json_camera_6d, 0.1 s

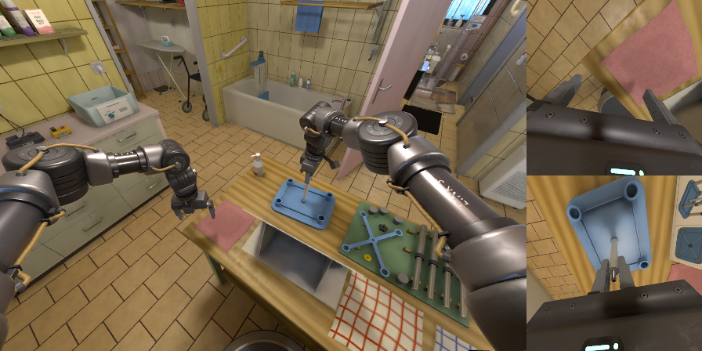R 185 15 801, 0 70 71, -53 60 -60, 15. L -251 153 744, 0 71 70, 100 -3 3, 110. Base. Camera 740, 0 -71 -71
{"right": {"position": [0.185, 0.015, 0.801], "rotation": [0.848, 0.375, -0.374, -0.529, 0.604, -0.595], "gripper": 0.015}, "left": {"position": [-0.251, 0.153, 0.744], "rotation": [-0.048, -0.703, 0.709, 0.999, -0.034, 0.034], "gripper": 0.110}, "base": [0.000, 0.000, 0.000]}

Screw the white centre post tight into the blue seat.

{"right": {"position": [0.185, 0.015, 0.802], "rotation": [0.470, 0.624, -0.624, -0.883, 0.338, -0.327], "gripper": 0.014}, "left": {"position": [-0.252, 0.153, 0.743], "rotation": [-0.048, -0.704, 0.709, 0.999, -0.034, 0.033], "gripper": 0.110}, "base": [0.000, 0.000, 0.000]}
